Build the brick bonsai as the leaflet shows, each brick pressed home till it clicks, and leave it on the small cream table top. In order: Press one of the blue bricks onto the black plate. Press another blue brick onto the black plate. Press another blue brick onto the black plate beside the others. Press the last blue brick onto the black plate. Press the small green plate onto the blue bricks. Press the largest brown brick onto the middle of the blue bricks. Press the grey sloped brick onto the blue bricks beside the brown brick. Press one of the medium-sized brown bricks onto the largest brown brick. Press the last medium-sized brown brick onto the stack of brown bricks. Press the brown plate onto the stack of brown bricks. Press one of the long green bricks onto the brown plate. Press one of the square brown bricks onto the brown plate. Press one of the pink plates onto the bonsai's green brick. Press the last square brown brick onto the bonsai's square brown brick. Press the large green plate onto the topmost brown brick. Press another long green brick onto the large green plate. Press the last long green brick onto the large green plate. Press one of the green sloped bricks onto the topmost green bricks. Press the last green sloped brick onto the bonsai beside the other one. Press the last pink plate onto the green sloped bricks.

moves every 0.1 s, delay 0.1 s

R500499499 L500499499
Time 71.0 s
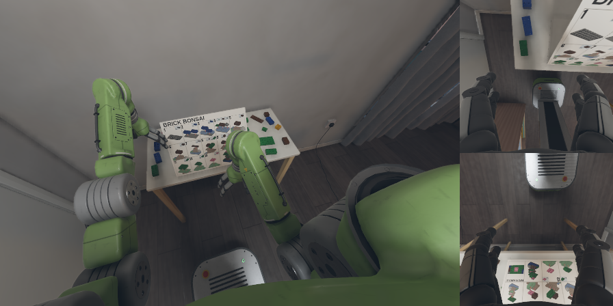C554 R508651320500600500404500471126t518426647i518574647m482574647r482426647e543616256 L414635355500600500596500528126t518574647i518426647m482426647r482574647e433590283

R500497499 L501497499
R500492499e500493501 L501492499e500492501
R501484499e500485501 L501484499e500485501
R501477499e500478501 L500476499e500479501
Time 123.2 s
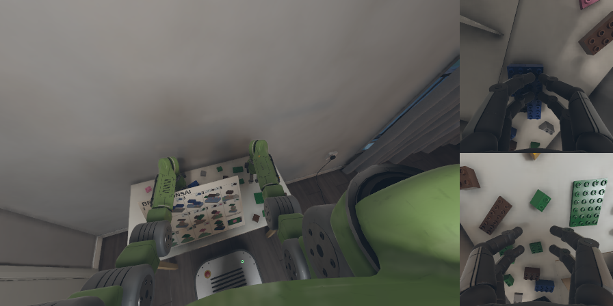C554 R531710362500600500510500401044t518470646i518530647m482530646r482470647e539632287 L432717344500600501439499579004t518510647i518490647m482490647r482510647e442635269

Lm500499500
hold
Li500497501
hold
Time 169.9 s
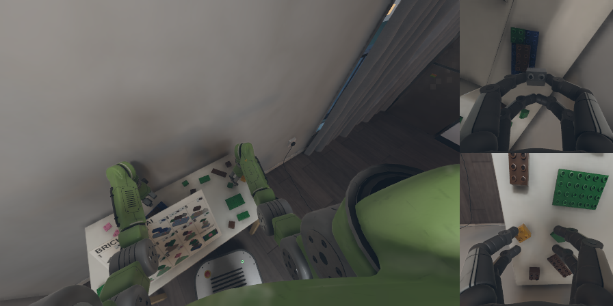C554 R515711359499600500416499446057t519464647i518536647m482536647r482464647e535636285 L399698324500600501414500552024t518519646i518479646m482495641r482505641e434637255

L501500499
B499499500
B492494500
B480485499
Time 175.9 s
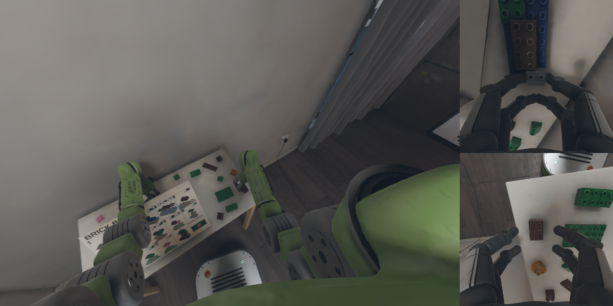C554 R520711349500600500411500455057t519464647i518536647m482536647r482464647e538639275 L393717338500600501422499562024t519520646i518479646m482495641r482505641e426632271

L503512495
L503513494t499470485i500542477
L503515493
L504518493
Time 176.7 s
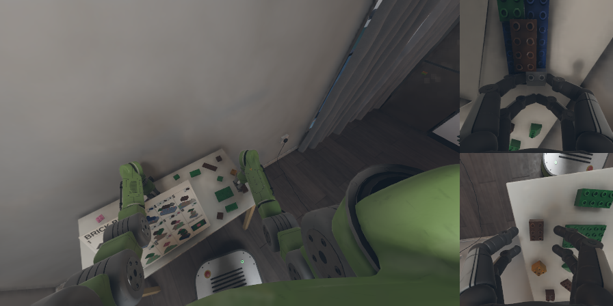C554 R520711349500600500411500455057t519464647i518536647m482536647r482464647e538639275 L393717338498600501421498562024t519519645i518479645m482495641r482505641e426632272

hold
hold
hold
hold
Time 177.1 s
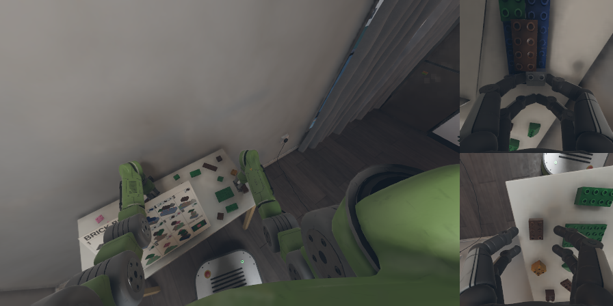C554 R520711349500600500411500455057t519464647i518536647m482536647r482464647e538639274 L393717338499600501421498562024t518519645i518479645m482495641r482505641e427632271

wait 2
Lt500484494i500524491m500513493r500487493
Lt500501500i500501500m500501500r500499500
Li500499500m500499500r500501500
Lt500501500i500499500m500499500r500501500
Lt500501500i500498501m500499500r500501500
L500500498t500502500i500497501m500498500r500502500
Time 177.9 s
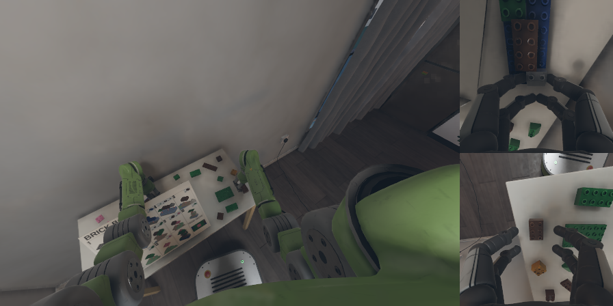C554 R520711349500600500411500455057t519464647i518536647m482536647r482464647e538639274 L393717338499600501421498562029t518522646i518477645m482493642r482507642e427632271

L500497498t500509500i500490501m500484502r500516502
L500494498t500517500i500481501m500476504r500524504
L500489499t500513501m500476504r500524504
L502485500500499499500t500506501i500492501m500483503r500516503
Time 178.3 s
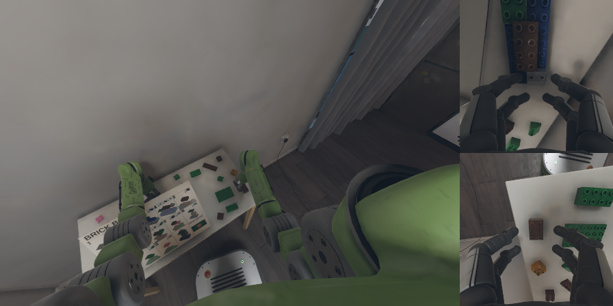C554 R520711349500600500411500455057t519464647i518536647m482536647r482464647e539639274 L393715337499600501421498562058t518537646i518463646m482473645r482527645e428632269

L507480501500495499500i500501500r500509501
L514477504500490500500t500499500
L529481509499481500500m500498500
L543487515499473499500
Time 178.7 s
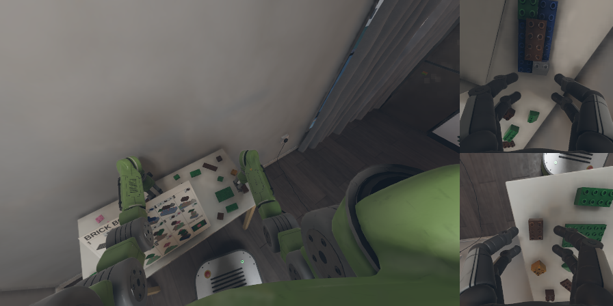C554 R520711349500600500411500455057t519464647i518536647m482536647r482464647e539639274 L400707340500600501413499549057t518537647i518463647m482465647r482536646e431633269

L552493519499468499500
L554497519499468499500
L550501517500470499500
L543505514500472499500
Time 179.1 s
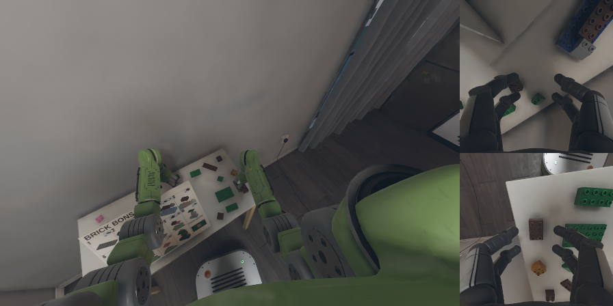C554 R520711349500600500411500455057t519464647i518536647m482536647r482464647e538639274 L421706347500600500400500505057t518537647i518463647m482464647r482536646e438632272

L532507511500477499500
L522508507500483499500
L514509503500490499500
L507508502501495500500
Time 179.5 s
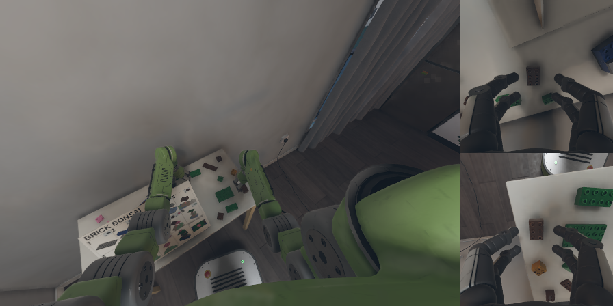C554 R520711349500600500411500455057t519464647i518536647m482536647r482464647e538639274 L432709351501600499402500479057t518537647i518463647m482464647r482536646e442631276

L503507500
L500504499
hold
hold
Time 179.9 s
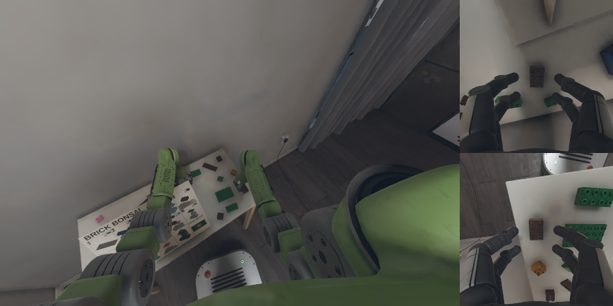C554 R520711349500600500411500455057t519464647i518536647m482536647r482464647e538639274 L433711352500600500403500478057t518537647i518463647m482464647r482536646e442631277

L500499499
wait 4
L499500499
hold
hold
hold
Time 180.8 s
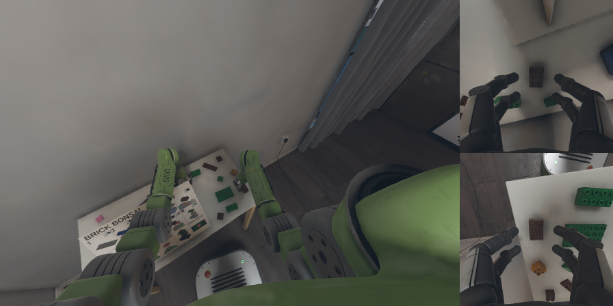C554 R520711349500600500411500455057t519464647i518536647m482536647r482464647e538639274 L432712352501600500403501478057t518537647i518463647m482464647r482536646e442631277

L500505499t500495500i500505500m500505500r500495500
L500512499
L500517499t500495500i500505500m500505500
L500517500t500495500i500505500m500505500r500495500
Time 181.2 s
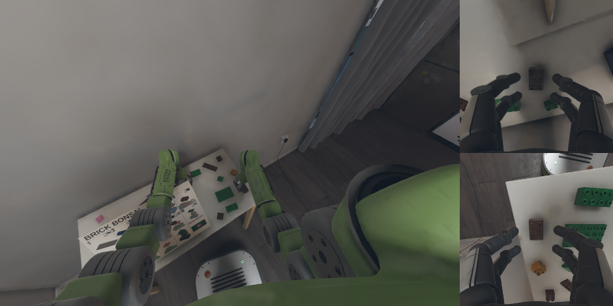C554 R520711349500600500411500455057t519464647i518536647m482536647r482464647e538639274 L432716352501600500403500478048t518532647i518467647m482468647r482532646e441630278

L500515499500499500500t500495500i500505500m500505500r500495500
L500512499t500495500i500505500m500505500
L500508499t500495500i500505500m500505500r500495500
L500504499t500495500i500505500m500505500r500495500
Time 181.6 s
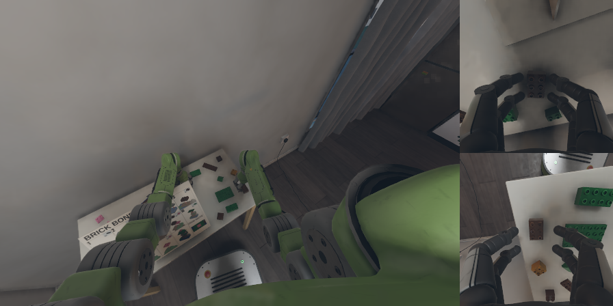C554 R520711348500600500411500455057t519464647i518536647m482536647r482464647e538639274 L432722352501600500403500477037t518526647i518473647m482473647r482527646e441629281

Lt500495500i500505500m500505500
Lt500495500i500505500m500505500r500496500
L500499499t500495500i500505500m500505500r500496500
Lt500499500i500501500m500501500r500495500
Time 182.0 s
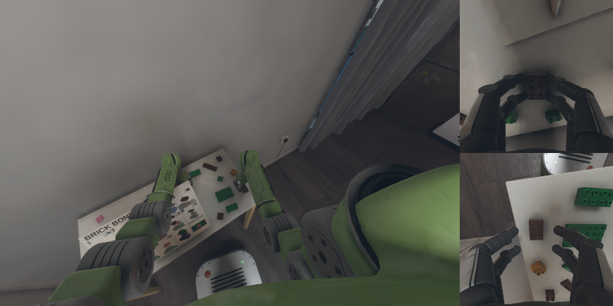C554 R520711349500600500411500455057t519464647i518536647m482536647r482464647e538639274 L432722352501600500403500477028t518521647i518477647m482478647r482523647e441629282

Lt500489495i500516494m500516494r500485495
Lt500477490i500532485m500531485r500470486
Lt500469484i500543476m500543475r500460477
Li500541477m500541476
Lt500471485m500541477
